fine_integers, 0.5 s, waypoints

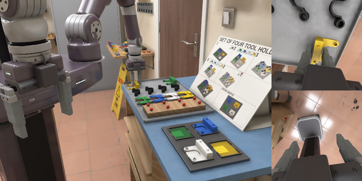R 311 -158 230, 0 0 -100, 0 -100 0, 94. L 3 564 29, -1 0 -100, -64 -76 0, 29. Base. Camera 706 -377 444, -56 74 -37, 81 59 -4
31058,-15801,23000,31406,4,-14,9400,305,56379,2876,-29505,10781,97,2873,0,0,0

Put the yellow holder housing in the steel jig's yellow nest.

31059,-15823,22991,31405,1,-14,9400,275,56352,2681,-29424,10747,98,0,-3,-3,1
